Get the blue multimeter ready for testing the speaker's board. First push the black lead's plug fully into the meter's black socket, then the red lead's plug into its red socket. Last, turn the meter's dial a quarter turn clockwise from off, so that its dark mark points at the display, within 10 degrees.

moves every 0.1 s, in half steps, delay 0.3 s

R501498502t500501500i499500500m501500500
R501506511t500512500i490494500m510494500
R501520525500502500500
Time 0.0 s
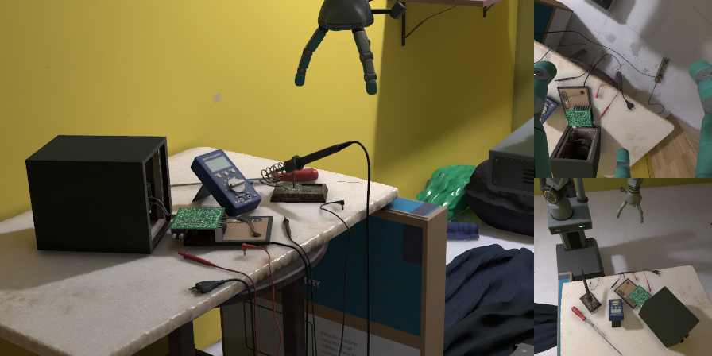C519 R532591633500600500444500417142t500418647i571541647m429541647e604508660

R500538544502510501500t500510499i491495499m509495499
R499556564502520499500t500507499i491495499m509495499
R499564572504532499500t500506500i490495500m510495500
R499566572507540498500t500505500i490494500m510494500
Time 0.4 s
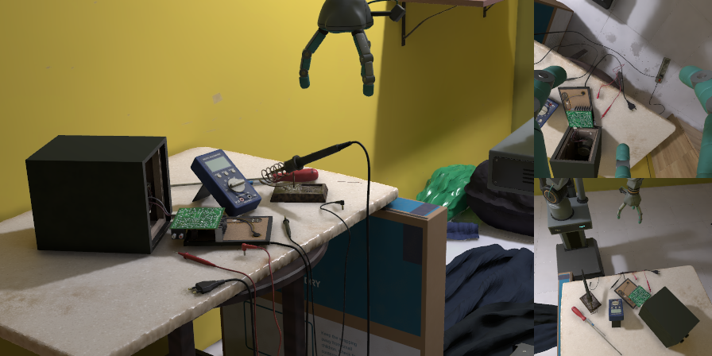C519 R532594636500600500443500418123t500430647i560535647m440535647e604508661

R500562568509544498500t500506500i489494500m511494500
R499558564509546498500t500507500i490494500m510494500
R499556564510546501500t500508500i490494500m510494500
R499554562510546501500t500508500i490494500m510494500
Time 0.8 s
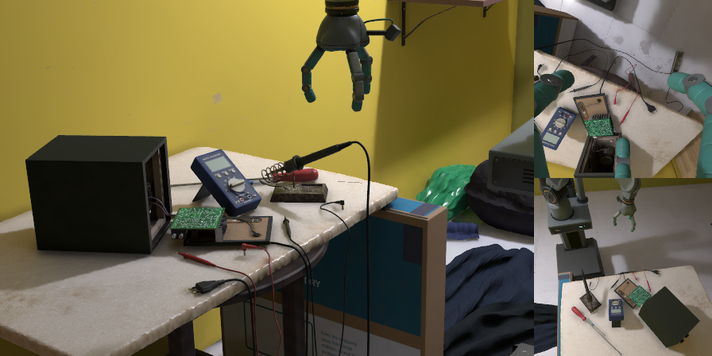C519 R532604647502600503428504431100t500438646i548528647m452528647e600509664

R501556563510546501500t500509500i490494500m510494500
R500556560510546501500t500509500i490494500m510494500
R499554562510546503500t500511500i490494500m510494500
R500554560510546503500t500512500i490494500m510494500
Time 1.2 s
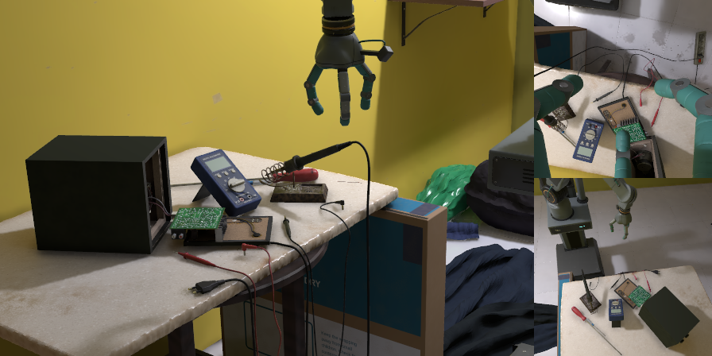C519 R532612656503600507414506449078t500447646i538522647m462522647e597511666

R501554563510546503500t500512500i489494500m511494500
R502556561512546503500t500512500i490494500m510494500
R501556563511546505500t500512500i495497500m505497500
R500556560511546505500t500512500i496497500m504497500
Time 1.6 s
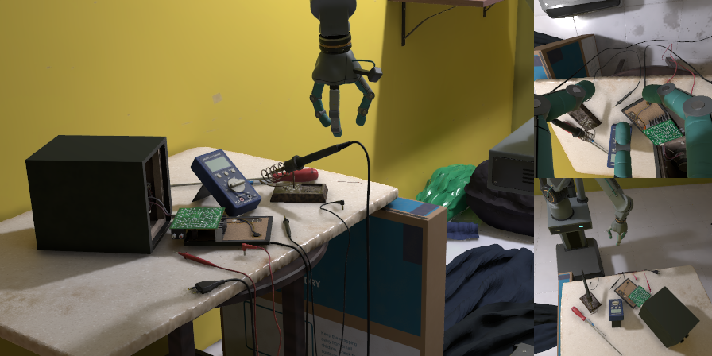C519 R531622666505599512404508473051t500460647i526515647m474515647e593514668

R502556561511546505500t500504500i498499499m502499499
R502554561511546505500t500507497i487493494m513493494
R502554561511546505500t500505500i499500500m501500500
R501556563512546508500t500510497i489494495m511494495
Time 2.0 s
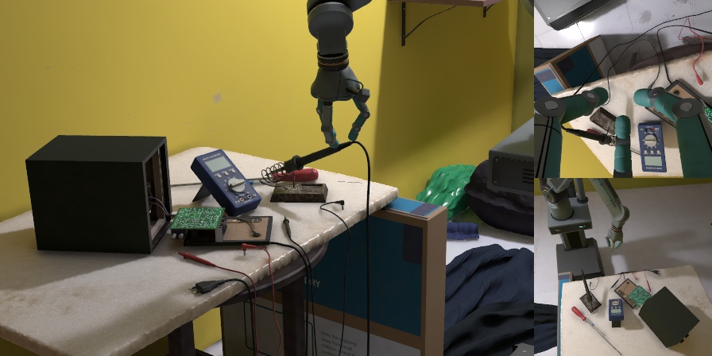C519 R531632677507598517400506503028t500476647i518510647m482510647e587519672

R502556561512546508500t500518491i480489487m520489487
R502556561512546508500t500499501i505502502m495502502
R502556559512546508500
R502556561512544510500
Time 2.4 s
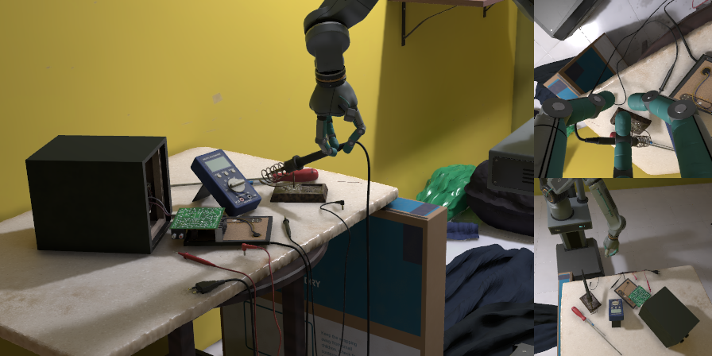C519 R531640686509597521403503526010t500484644i510506643m490506643e583523675

R502556561514544510500
R502556561514544510500
R504556559514546510500
R504556559513544512500
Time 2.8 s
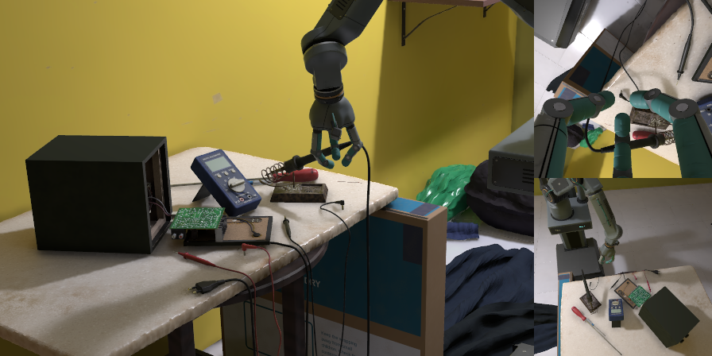C519 R532651697510596525415495552022t500481646i517509646m483509646e576530680

R507560564513544512500m500501500
R508566569513544512500
R509570571512538510500
R510568569510528509500
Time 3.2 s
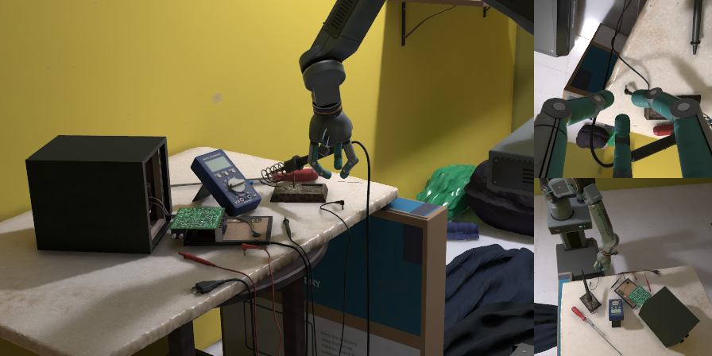C519 R532659706512595529429488569023t500480646i517509646m483509646e572536683

R511558559507516506500
R512546547503508503500
R508530531
hold
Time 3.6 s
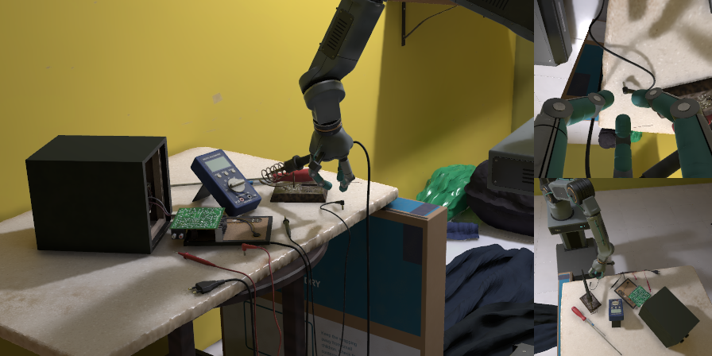C519 R533670717513594533445480581023t500480646i517509646m483510646e567544690

hold
hold
R502498501
hold
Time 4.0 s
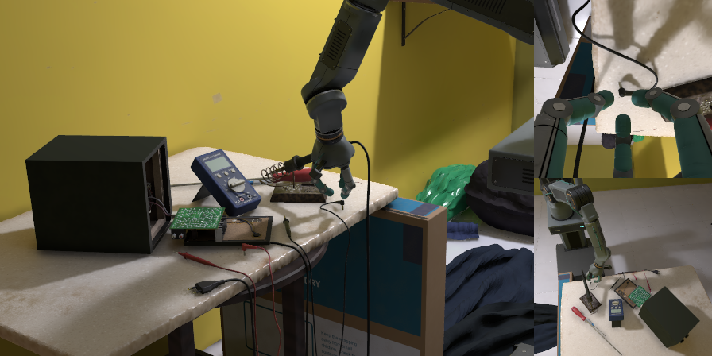C519 R534676722514593533447479582023t500480646i517509646m483510646e566549694

hold
hold
R502496501
R504496501
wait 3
R503506503
R506516508
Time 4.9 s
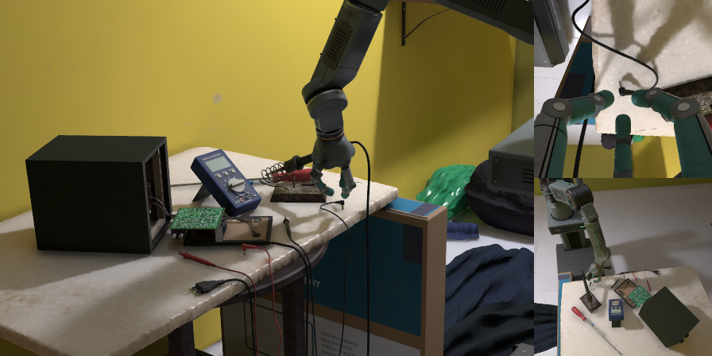C519 R535675722513593533447478582023t500480646i517509646m483510646e566549694

R509526513
R509532513
R509530513
R508526510
R506520510
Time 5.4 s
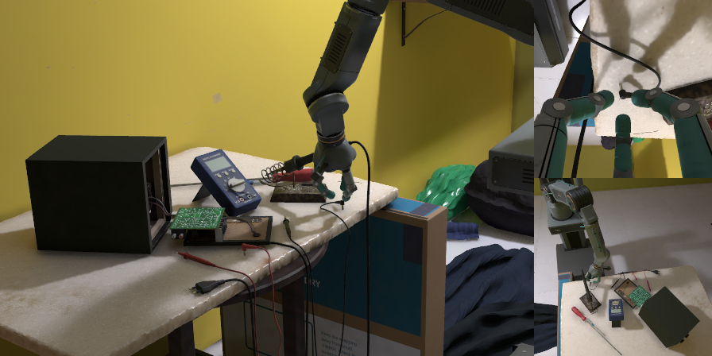C519 R536679723514593533447478582023t500480646i517509646m483510646e565552695

R504516507
hold
hold
hold
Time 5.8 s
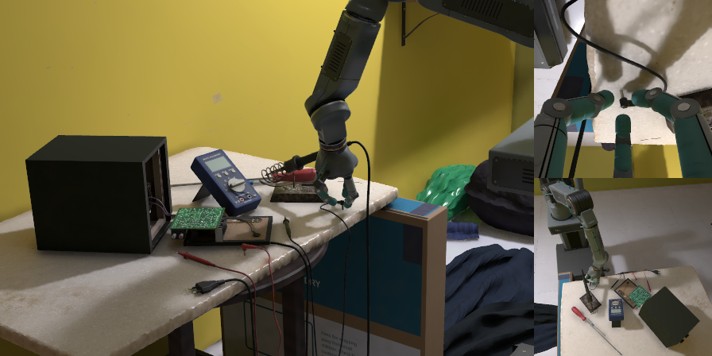C519 R536683725514593533447478582023t500480646i517509646m483510646e564555697

hold
R502500494t500504500i496498500m504498500
R502500492
R502500492t500504500i496498500m504498500
Rt500504500i496498500m504497500
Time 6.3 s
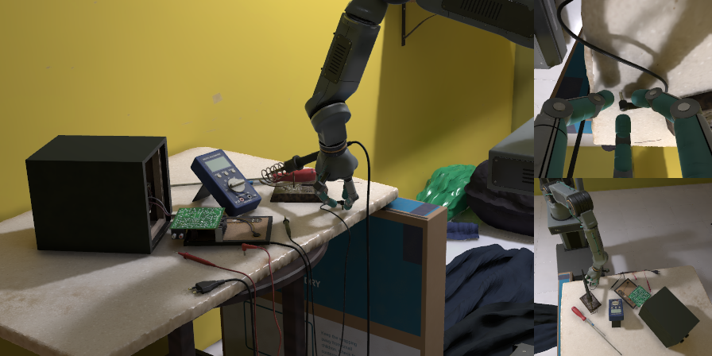C519 R536684725513593533447478582023t500480646i517509646m483510646e564555697

Rt500504500i496498500m499500500
Rt500504500i496498500
Rt500505500i495498500m498501500
Rt500504500i495498500
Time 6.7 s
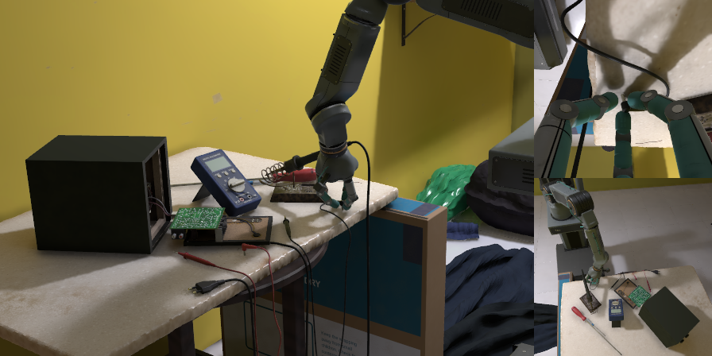C519 R536684724513593533447478582012t500486646i512507647m487507647e563555696

Rt500505500i495497500
Rt500505500i500500499
Rt500501499i497498498m503499499
Rt500503497i492495495m508496496
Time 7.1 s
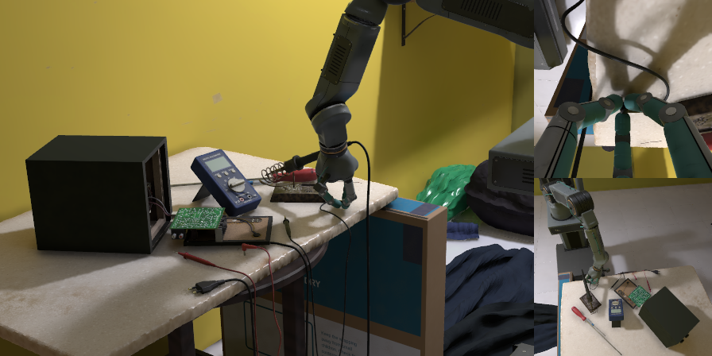C519 R536684724513593533447478582008t500491647i508505647m485508647e563555696

Rt500506495i488492493m511494494
Rt500505497i491495495m508496496
Ri492497496m507497497
hold
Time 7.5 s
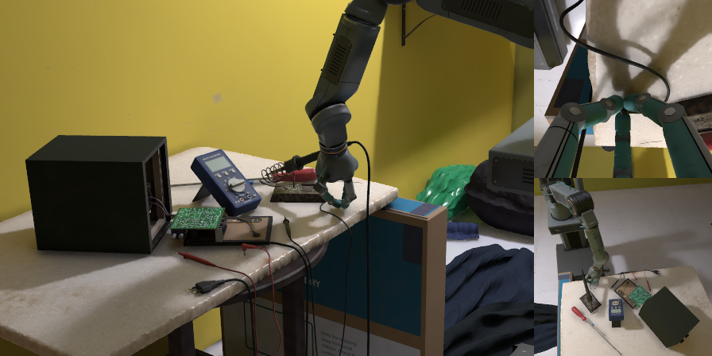C519 R536684724513593533447478582004t500493646i507503646m486507646e563555696

hold
Rt500502499i495499498m504498499
R502498499t500501500i499500500m501500500
R504498499t500498500i502501500m499501500
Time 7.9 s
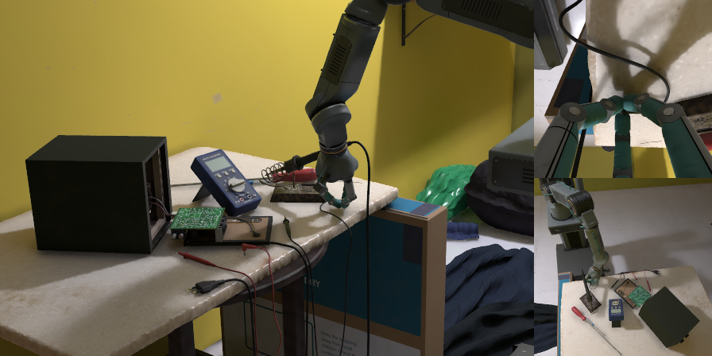C519 R536684724513593533447478582004t500493646i507503646m486507646e563555696

R506498500m499501500
Rm499501499
Rt500499500
hold
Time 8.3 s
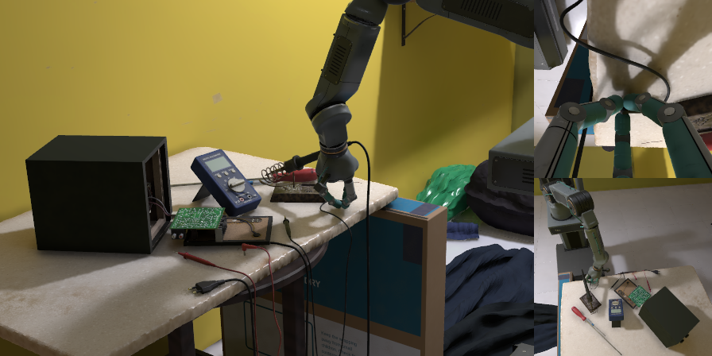C519 R537684724513593533447478582007t500492646i509504647m485508646e563555696

hold
hold
Rm503498500
hold
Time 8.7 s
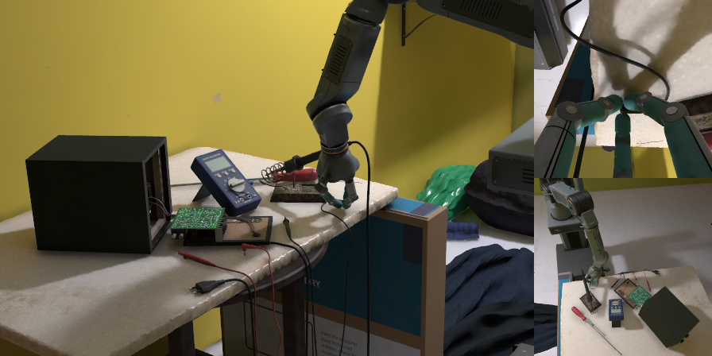C519 R537684724513593533447478582009t500490646i509504647m484509646e564555696

hold
hold
Rm503499501
hold
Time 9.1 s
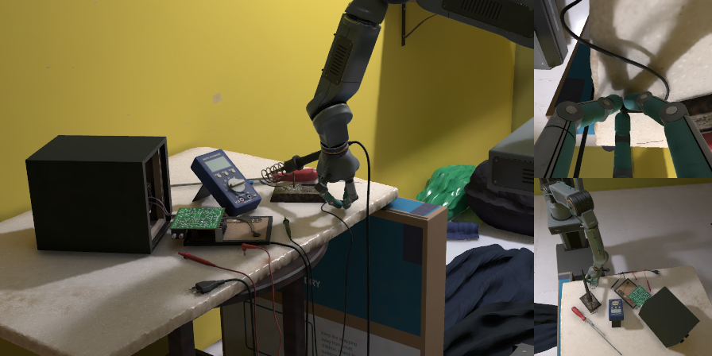C519 R537684724513593533447478582008t500490646i510504647m486508646e564555696

Rm503499500
hold
hold
hold
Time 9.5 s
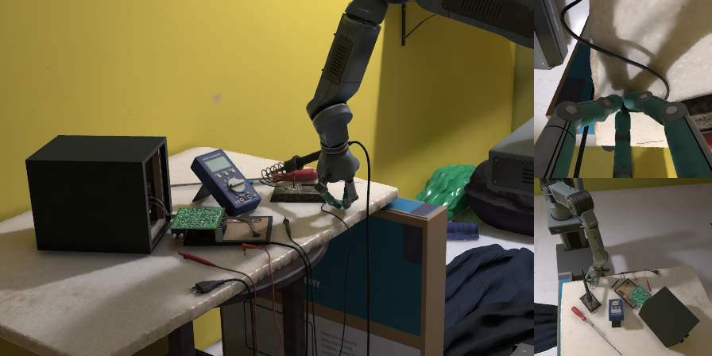C519 R537684724513593533447478582007t500490646i510504647m487507647e564555696

hold
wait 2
Rt500503501i499501500m501500500
hold
Rt500502501
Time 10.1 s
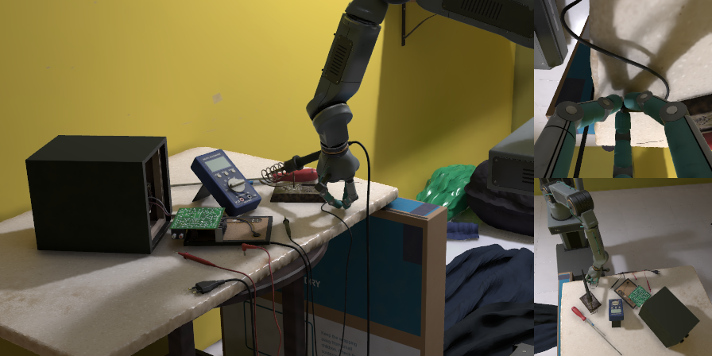C519 R537684724513593533447478582007t500490646i510504647m487507647e564555696

Rt500501498i494497497m506496497
Rt500504496i490495494m510493494
Rt500507495i487493492m513492492
Rt500505498i492497496m509496496
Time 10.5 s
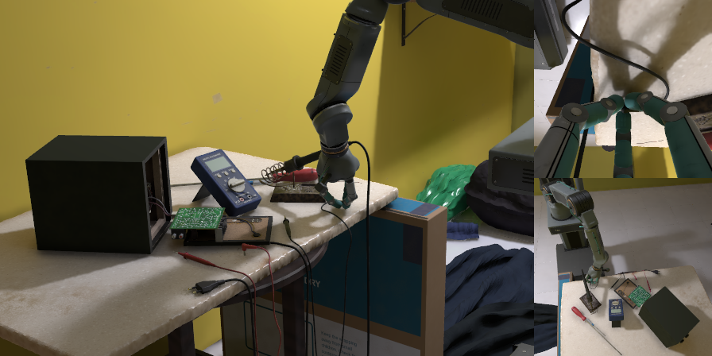C519 R537684724513593533447478582007t500492647i510505647m487508647e564555696

Rt500504498
hold
hold
R498484493500498500500
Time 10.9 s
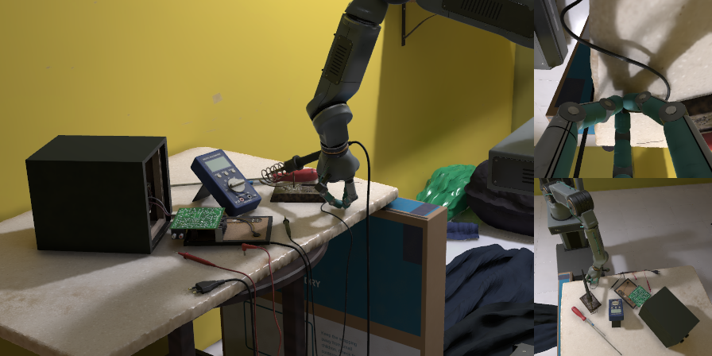C519 R537684724513593533447478582004t500492646i509503646m488507647e564555696

R492470483498494499500
R486458477497476495500
R482454474494456490500
R480456476494438486500
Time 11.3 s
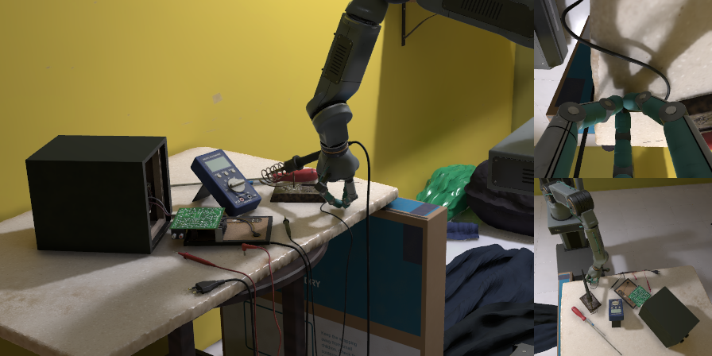C519 R537683723513593533446479582004t500492646i509503646m488507647e564555696

R479458480492428483500
R478464483492422483500
R475466485493418481500t500505498i490498496m509494495
R473470486493416481500t500506497i489497495m510494494
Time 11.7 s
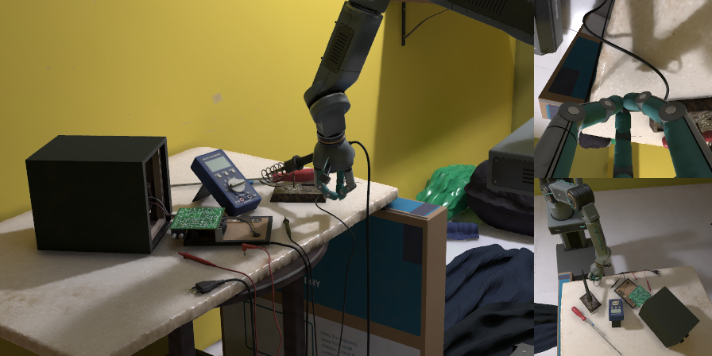C519 R533676719510594534423485563004t500492646i509503646m489507647e566548692

R470470490495416482500i488497494m512493494
R469474491497416482500
R469476493498416483500
R466478495500416484500
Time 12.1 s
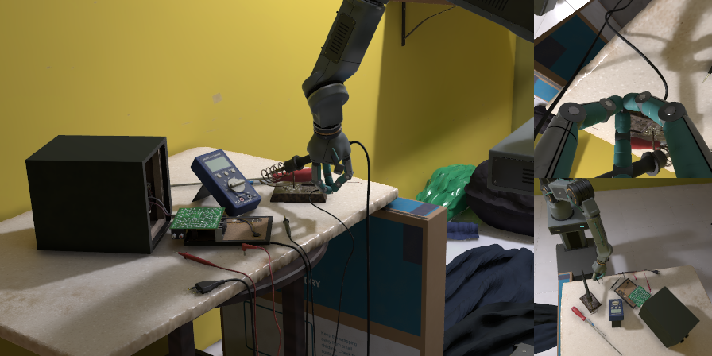C519 R529671717505594533404495528004t500492646i509503646m489506646e567545690

R464478496501416482500m512494493
R463482498503416482500
R463484498503416482500
R461486499505416483500
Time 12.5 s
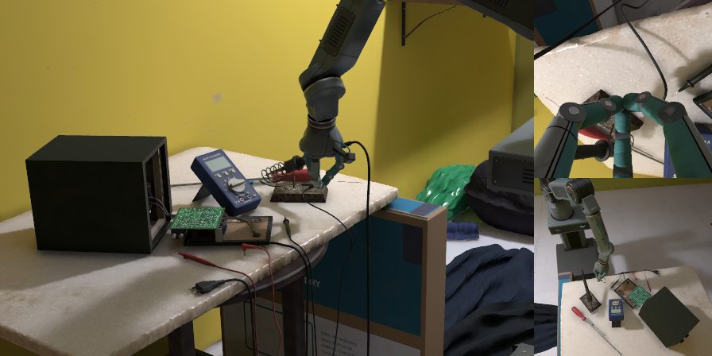C519 R523668716498595533402505481004t500492646i509503646m489506647e568543689

R463486500505416483500
R462488502507416483500
R462490504509416484500
R462492504511416484500
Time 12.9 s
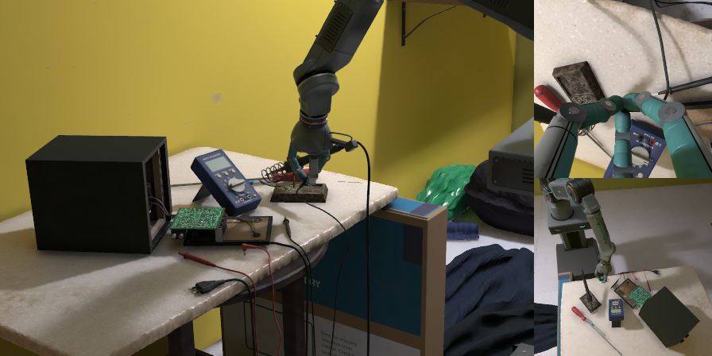C519 R517665715493594532422515439004t500492646i509503646m489506647e568543689

R459492505511416484500
R459492505513416483500
R459494505513416483500
R461496506515416483500
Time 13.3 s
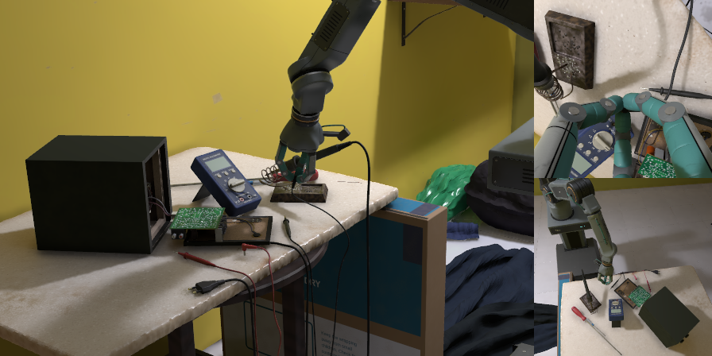C519 R509664716486594532466525410004t500492646i509503646m489506647e568544689

R461498508514416485500
R462500508516418486500
R460500510519418484500
R460504510521418485500
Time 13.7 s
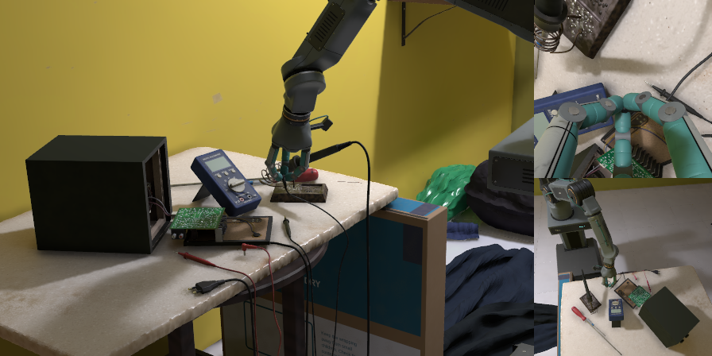C519 R503664716481593531507533406004t500492646i509503646m489506647e567546690

R459508512521420485500
R458516515518428486500
R456522517515440490500
R462528518512460495500t500505497i489499495m510495495
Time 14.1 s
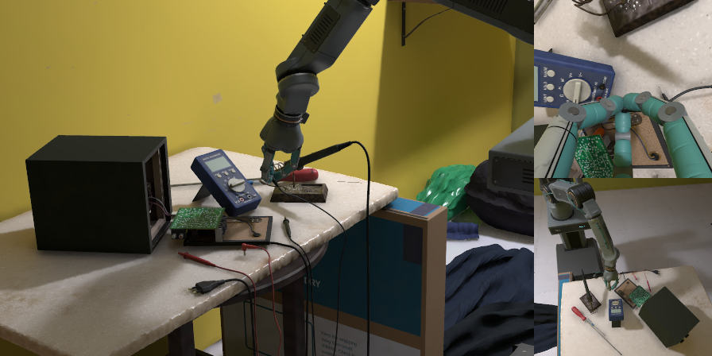C519 R496664718475592530550539423004t500492646i509503646m489506647e566548691

R470526519507478498500t500504498i491500496m508496496
R482518514
hold
Ri491498496m509496495
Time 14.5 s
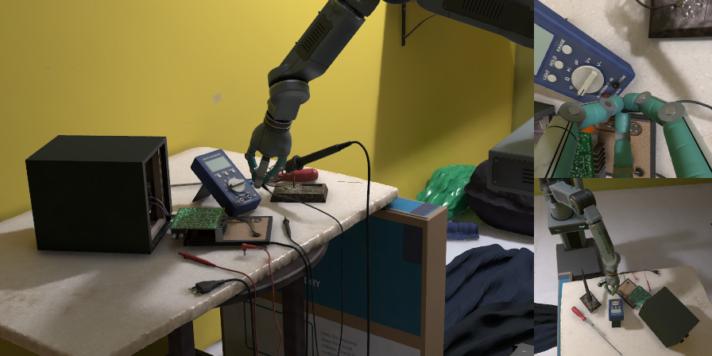C519 R489668720471591529573541446004t500493645i509503646m488506647e563555693

hold
hold
R502498501
Rm510497495
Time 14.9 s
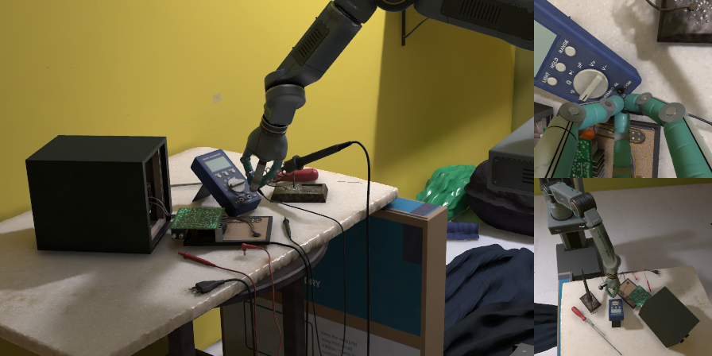C519 R487670722471591529575541448004t500493646i508505647m488506647e562558694

hold
hold
R499506504
R496514505i492496496m510498496
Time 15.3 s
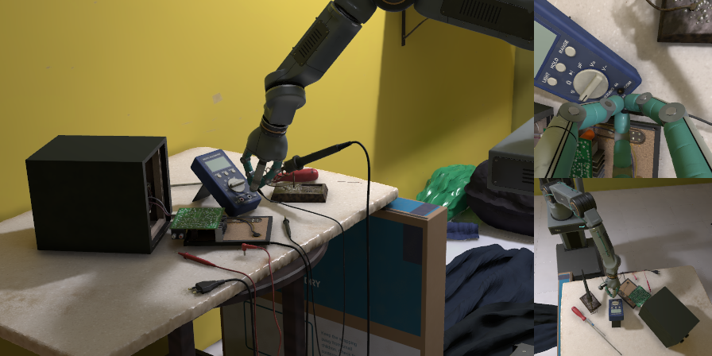C519 R487670722471591529575541448004t500493646i508505647m488506646e562558694

R493520509
R492518508
R494514507
R495508505
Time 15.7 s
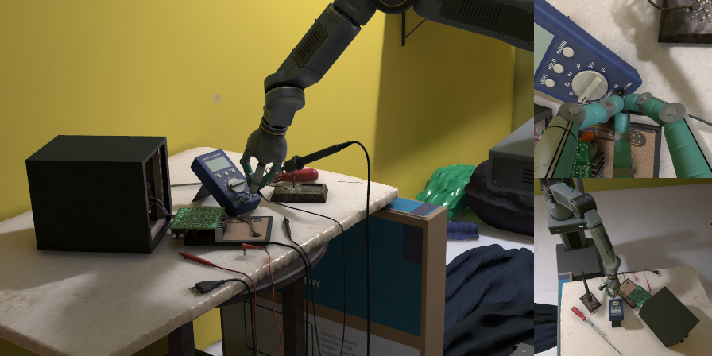C519 R487672722471591529575541448004t500493645i509504647m488506646e562559694

R498506501
R498502499
hold
R502502501i490496495m511496495
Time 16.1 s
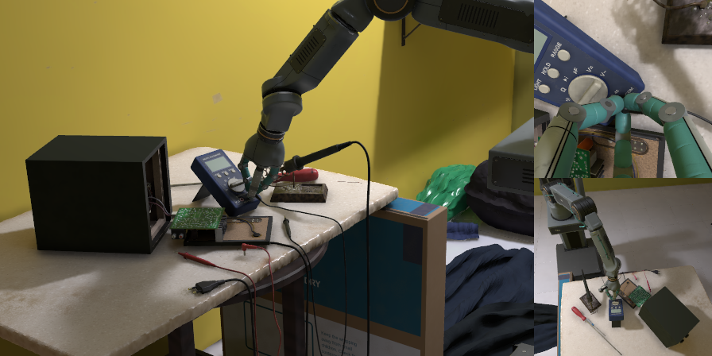C519 R486674723471591529575541448004t500493645i509504647m488507646e561563695

R501500502t500505497i489496494m512496494
R501500504i488495493m513495493
R499502504
R499504504m513495494
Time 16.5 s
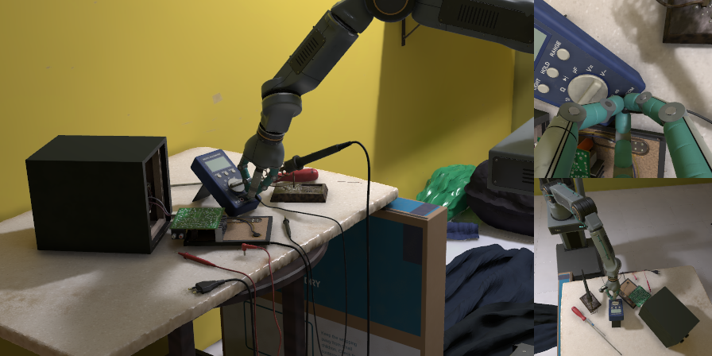C519 R486675723471591529575541448004t500493645i509504647m488507646e560563695

hold
Ri488496494m512495494
hold
hold
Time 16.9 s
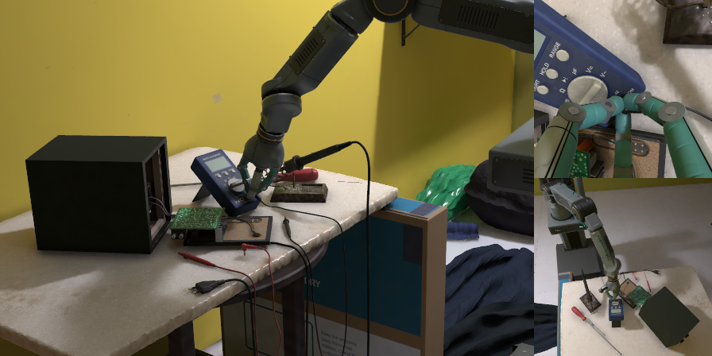C519 R485675723471591529575541448003t500493645i509503646m489507646e560564695

R502498501
R502496501
R502494501
Ri487497493
Rt500503499i489498495m510495495
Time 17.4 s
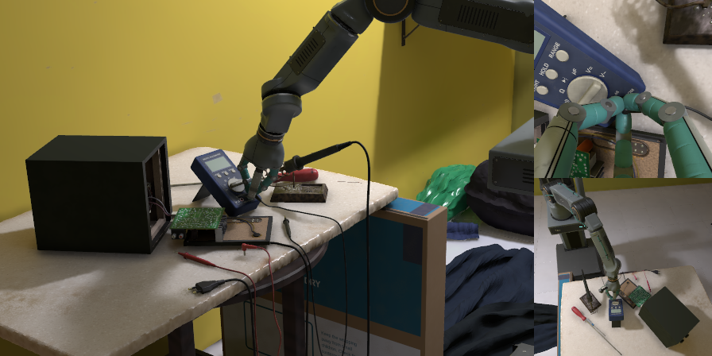C519 R485675723471591529575541448003t500493645i509503646m489507646e560564695

Rt500502500i490499496m509496496
hold
hold
Rt500502498i490498495m510496495
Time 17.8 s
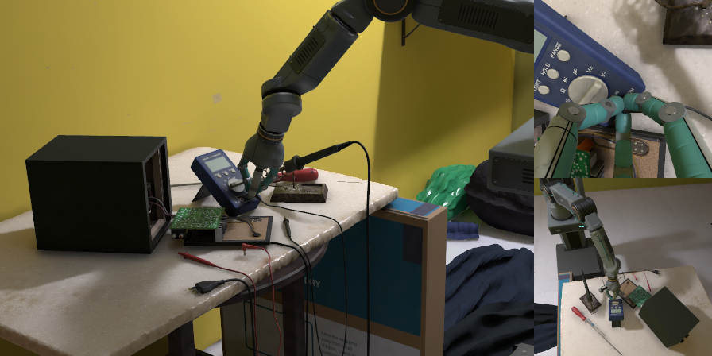C519 R485675723471591529575541448004t500493645i509503646m489507646e560563695

hold
R501500502
R499502502501500502500
R501504504507500506500
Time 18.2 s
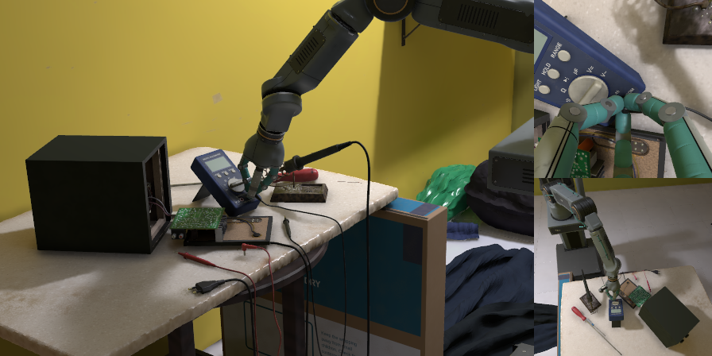C519 R485674723471591529575541448004t500493646i509504647m488507646e560563695

R501506502513500514500t500503499i489498495m511495495
R502506501518500517500t500504499i488497494
R502506499519500520500t500505498i487497493m512495494
R501504498516498517500
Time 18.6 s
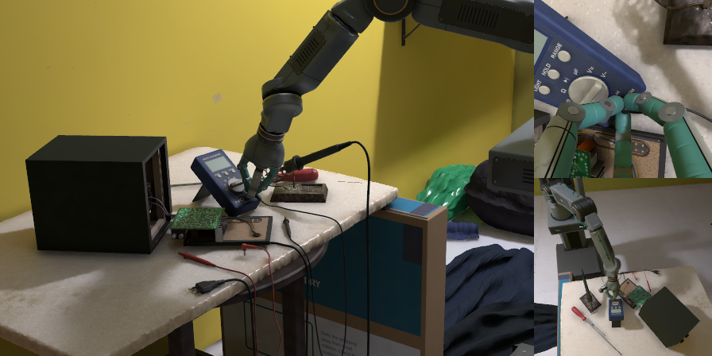C519 R485675723470590530574542448004t500493645i509504646m489507646e560563695

hold
hold
hold
R499502504501500502500m512494494
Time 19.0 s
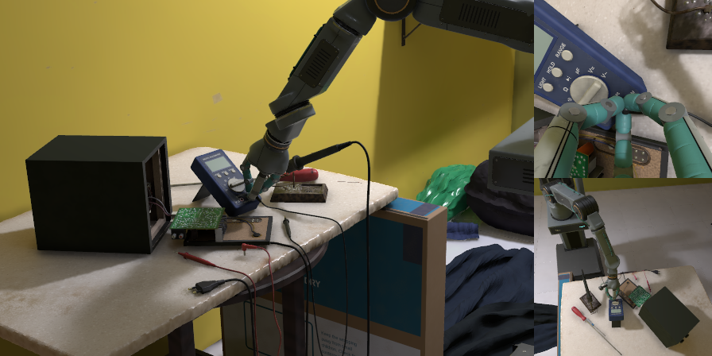C519 R486675723461583539570555453003t500494645i508504646m489507646e560562691

hold
hold
hold
hold
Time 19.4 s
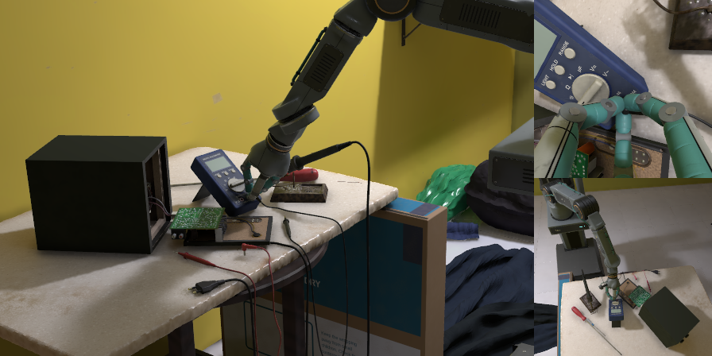C519 R485675723459582540569556454003t500494645i508504646m489507646e560562691

Rt500506497i484495492m515493492
R496504505t499512492i477491484m523488485
R496508507t499515490i473489480m527486481
R493512509
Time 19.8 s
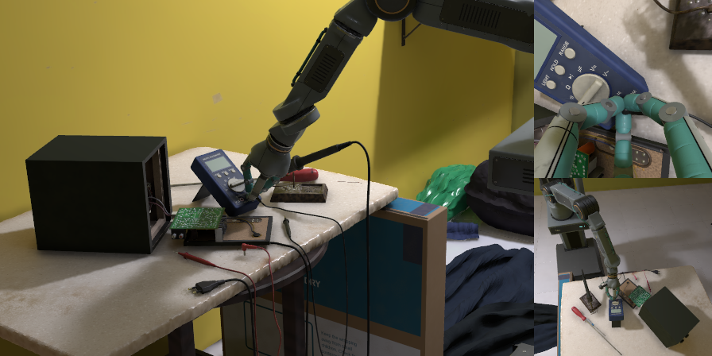C519 R485675723459582540569557454003t500494645i508504646m489507646e560562691

R493514509t499513492m528485480
R493516509t499513492m527485480
R495518511m527485481
R493520510t499513492
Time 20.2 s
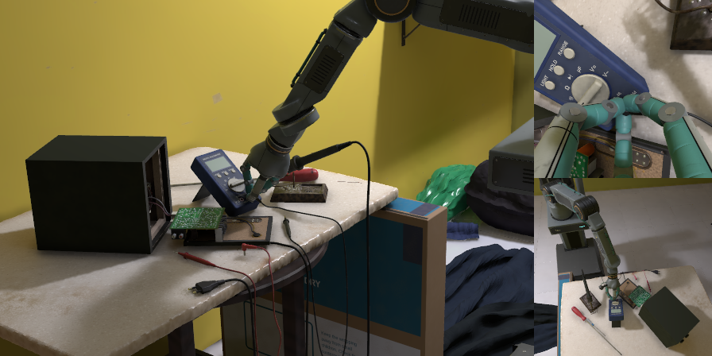C519 R485676723459582540569557454001t500496644i507503645m489507646e560563691

Rt500515491i475487482m525484482
R495520509
R495514509
R498508508
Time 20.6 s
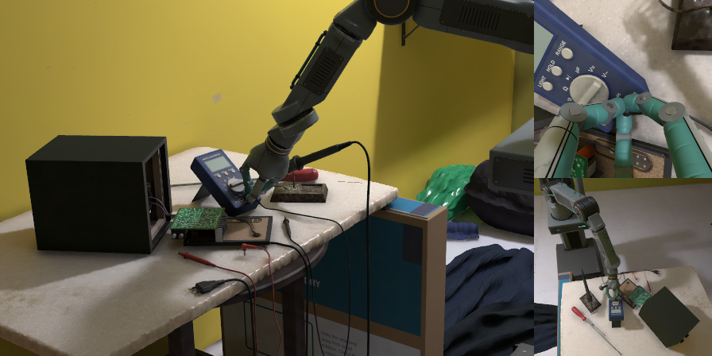C519 R485677724459582540568557455001t500496644i508503645m489507646e560565692

R498500506
R501494502
R501494502
hold
